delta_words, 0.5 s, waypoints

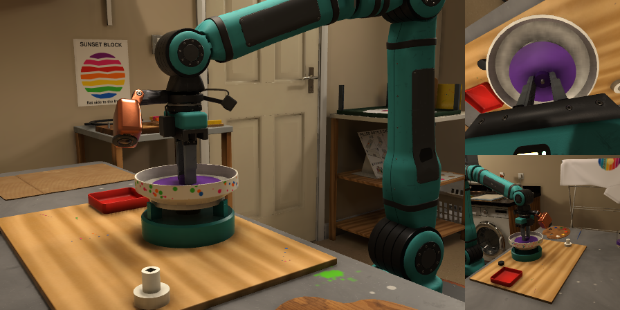R -89 194 878, 0 100 0, 42 0 -91, 29. Camera 316, 0 18 98, 100 2 0

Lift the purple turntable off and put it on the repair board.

R left 17 up 94 near 29 tipaway 0 close 6
